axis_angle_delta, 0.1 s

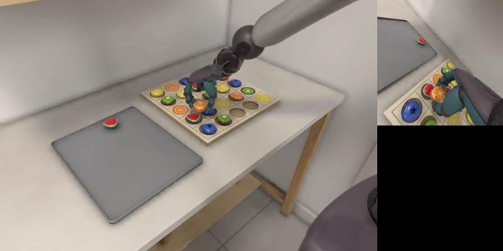R 587 51 814, 1 0 -100, 90 43 1, 36, tips 15 20 124, 24 70 125, 6 70 125, -10 43 56, -22 42 51. Camera 53 424 1256, 66 -41 -62, -53 -85 0

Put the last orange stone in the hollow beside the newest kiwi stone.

position: -2.4 -6.9 -0.2; rotation: 0.00 0.01 -1.00 9.0; gripper: 2.1; thumb: 0.1 1.2 -0.2; index: -0.1 -0.6 -0.1; middle: 0.0 -0.5 -0.1; ring: 0.0 0.0 0.0; little: 0.1 -0.1 0.1
